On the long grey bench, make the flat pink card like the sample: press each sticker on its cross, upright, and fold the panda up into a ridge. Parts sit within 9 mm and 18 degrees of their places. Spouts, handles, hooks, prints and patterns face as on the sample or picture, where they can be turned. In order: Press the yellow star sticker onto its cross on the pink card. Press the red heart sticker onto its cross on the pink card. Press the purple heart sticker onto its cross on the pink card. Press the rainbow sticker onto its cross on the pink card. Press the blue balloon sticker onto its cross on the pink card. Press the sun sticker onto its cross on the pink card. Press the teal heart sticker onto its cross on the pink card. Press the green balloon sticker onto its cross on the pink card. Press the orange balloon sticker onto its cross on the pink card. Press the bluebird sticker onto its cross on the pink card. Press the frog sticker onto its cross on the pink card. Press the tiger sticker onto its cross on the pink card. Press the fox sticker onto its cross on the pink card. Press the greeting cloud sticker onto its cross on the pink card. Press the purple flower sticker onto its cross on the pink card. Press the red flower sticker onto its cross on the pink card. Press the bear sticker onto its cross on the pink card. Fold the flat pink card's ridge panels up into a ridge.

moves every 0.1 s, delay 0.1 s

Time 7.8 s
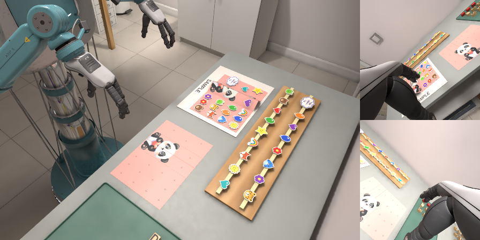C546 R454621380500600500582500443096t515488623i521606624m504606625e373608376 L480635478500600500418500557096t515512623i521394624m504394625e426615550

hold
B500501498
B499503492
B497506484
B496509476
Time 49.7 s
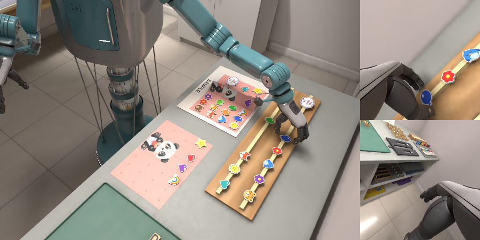C546 R366652418500600500467500405096t515488623i521606624m504606625e351647495 L593684403500600500425500566048t515485625i521422625m504421625e535636480

L500506500
hold
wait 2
Lt500495500i500505500m500505500
hold
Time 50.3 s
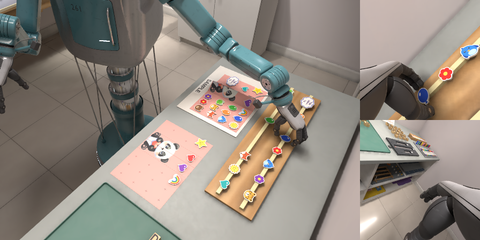C546 R366652418500600500467500405096t515488623i521606624m504606625e351647495 L593686403500600500425500567048t515485625i521422625m504421625e535636480

Lt500495500m500505500
Lt500495500i500504500m500505500
Lt500496500i500504500m500505500
Lt500499500i500504500m500505500
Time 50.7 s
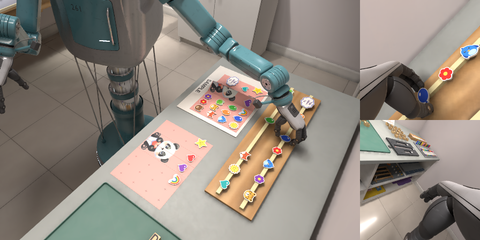C546 R366652418500600500467500405096t515488623i521606624m504606625e351647495 L593686403500600500425500567038t515480625i521427625m504427625e535636480

Lt500501500i500504500m500505500
Li500504500m500505500
Lt500495499i500501500m500500499
Lt500491498i500501499
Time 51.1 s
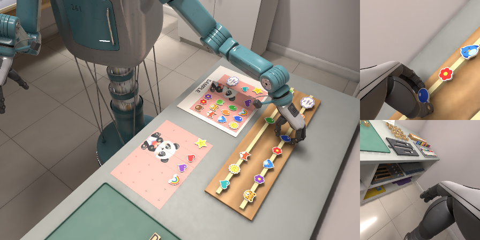C546 R366652418500600500467500405096t515488623i521606624m504606625e351647495 L593686403500600500425500567033t515480625i521431625m504432626e535636480

hold
L500499500t500493499i500503499m500502500
L501496499t500495500
L500492500t500496500
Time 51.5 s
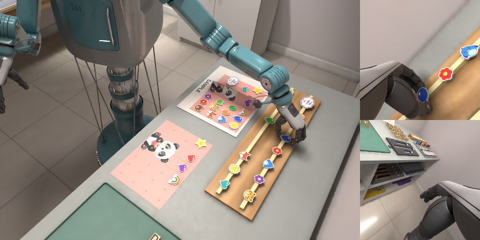C546 R366652418500600500467500405096t515488623i521606624m504606625e351647495 L593686403500600500425500567032t515477624i521430625m504430625e535636480

L495487498
L487481494t501495499i500503500
L474480489
L459483482
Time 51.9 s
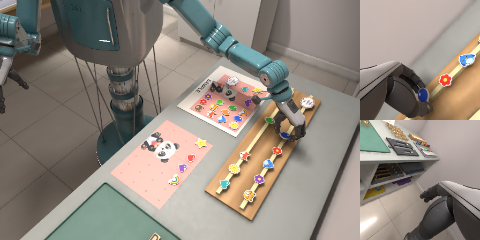C546 R366652418500600500467500405096t515488623i521606624m504606625e351647495 L589680401500600500425500567032t515478625i521430625m504431625e535636481

L449489477
L444495475
L443499475
L442501474t500494499i500504499m500503499
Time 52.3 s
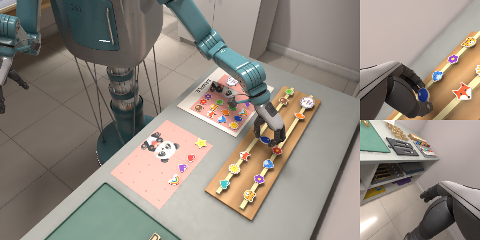C546 R366652418500600500467500405096t515488623i521606624m504606625e351647495 L567676392500600500425500566032t515477624i521430625m504431625e529641478

L442500474500499501500e481508480
L442500474
L442500474
L442500474
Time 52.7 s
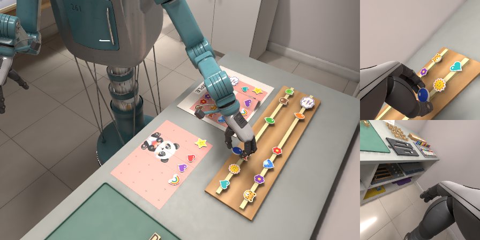C546 R366651418500600500467500405096t515488623i521606624m504606625e351647495 L542676381500600500425500566032t515477624i521430625m504431625e520645470

L442500474
L443501475
L443504475
L443510474
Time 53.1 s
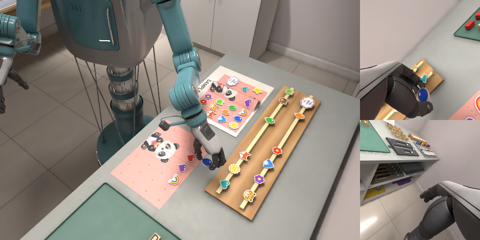C546 R366652418500600500467500405096t515488623i521606624m504606625e351647495 L518676371500600500425500566032t515477624i521430625m504431625e508647459

L445519475
L449527478500500500500
L459528482
L472523488
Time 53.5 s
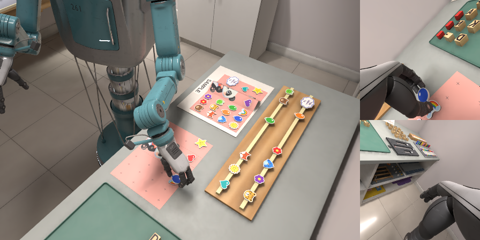C546 R366652418500600500467500405096t515488623i521606624m504606625e351647495 L495685361500600500424500566032t515477624i521430625m504431625e493646449

L484515493
hold
hold
hold
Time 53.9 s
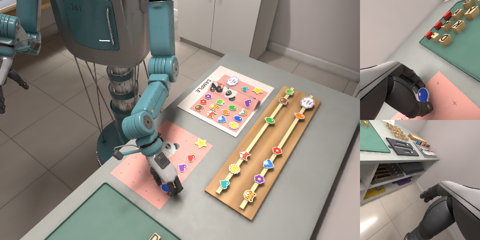C546 R366652418500600500467500405096t515488623i521606624m504606625e351647495 L489690358500600500425500566032t515477624i521430625m504431625e487645446

hold
L500500500t500496499i499502499m500502499
L499500500t500499500i500501500m500501500
Lt500501500i500499500m500499500
Lt500501500m500498500
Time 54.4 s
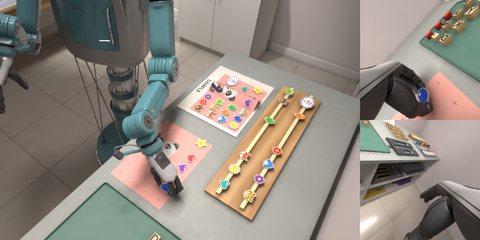C546 R366652418500600500467500405096t515488623i521606624m504606625e351647495 L489690358500600500425500566032t515478624i521430625m504431625e487645446

L499497501t500502500i500498500m500498500
L497494503t500502500i500497500m500497500
L491494508t500505500i500495500m500494500e505502504
L486497512t500504500m500494500e508503505
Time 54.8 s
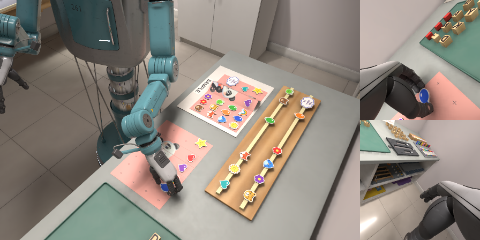C546 R366652418500600500467500405096t515488623i521606624m504606625e351647495 L489689359500600500425500566037t515480625i521428625m504429625e487645447

L490502510t500502500i500497500e505503505
L495506505
L498508501
L499507500
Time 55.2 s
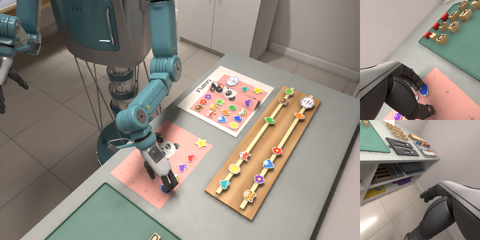C546 R366652418500600500467500405096t515488623i521606624m504606625e351647495 L485689362500600500425500566045t515483625i521424625m504423625e489646449

hold
hold
L500498501t500501500i500498501m501499501
L501489501i500497501m501498501
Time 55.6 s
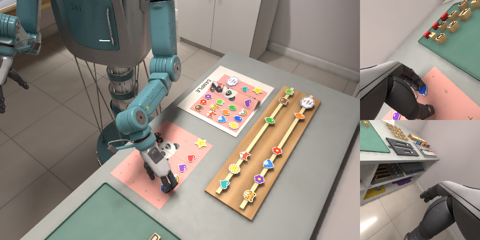C546 R366651418500600500467500405096t515488623i521606624m504606625e351647495 L485690362500600499424501565044t515483625i521424625m504423625e489646449

L510476501500499500500i500498500
L521468503500497500500
L538472506501496500500i500501500
L552480508501494500500
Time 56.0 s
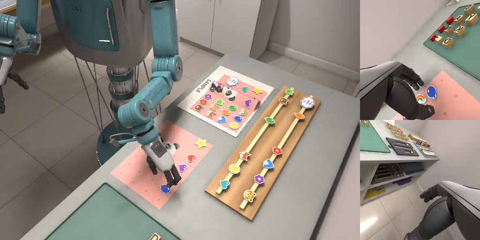C546 R366652418500600500467500405096t515488623i521606624m504606625e351647495 L489681363500600500423500564047t515484625i521422626m505422626e491646449

L560490509500493500500
L563497510500493500500e532497510
L564502511500493500500e532496511
L563505511500492500500e528495510
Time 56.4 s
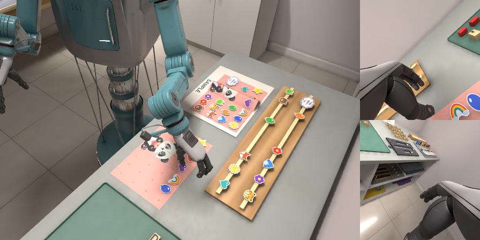C546 R366652418500600500467500405096t515488623i521606624m504606625e351647495 L513676367500600500418500557047t515484625i521423626m505422626e503645452

L558509509500493500500e523495509
L551511508500494499500e519495507
L539510507500495499500
L525507504
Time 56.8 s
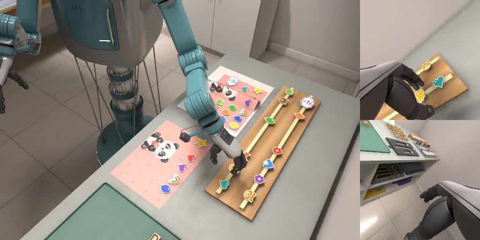C546 R366652418500600500467500405096t515488623i521606624m504606625e351647495 L537679371500600500412499548047t515484625i521423626m505422626e514643455

L512504502
L503502500500499500500
L500500500
hold
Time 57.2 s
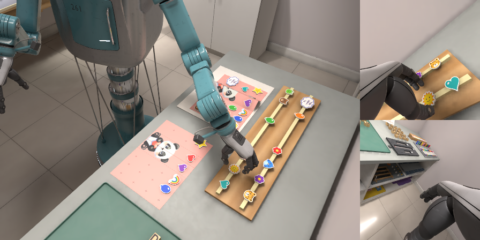C546 R366652418500600500467500405096t515488623i521606624m504606625e351647495 L544681372500600500411500546047t515484625i521423626m505422626e516642456

hold
L499506500
L499512501500499499500
L499513501
